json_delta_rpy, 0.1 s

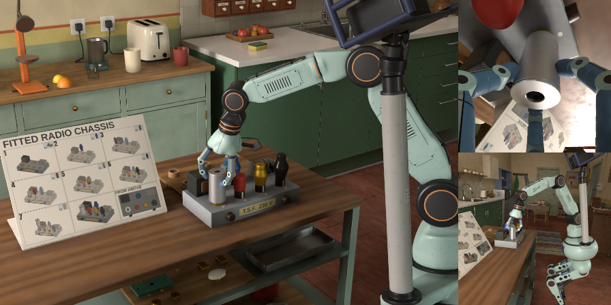R 452 346 134, 20 13 -97, -51 86 1, 42, tips 0 -26 146, 28 17 146, -24 15 145. Base. Camera -838 1166 854, 77 -51 -39, -55 -83 0

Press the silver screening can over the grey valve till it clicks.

{"arm": {"grip": 0.20}}
